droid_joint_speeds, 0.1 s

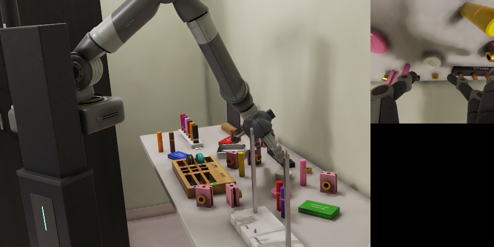R joints 64 46 10 111 6 -7 -105, 443 -501 87, 36 -34 -87, 72 70 2, 70, tips 0 -48 176, 30 124 157, 0 46 178, -30 122 159. Torso joints 825. Base. Camera -909 -1161 593, 77 59 -24, 59 -80 -8

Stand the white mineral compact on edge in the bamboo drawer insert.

[0.00, 0.27, -0.02, -0.11, -0.01, -0.20, 0.07, 0.54, 0.000, 0.000, 0.000, 0.000, 0.000, 0.000, 0.000, 0.000, 0.000, 0.000, 0.000, 0.000, 0.000, 0.000, 0.000, 0.00]
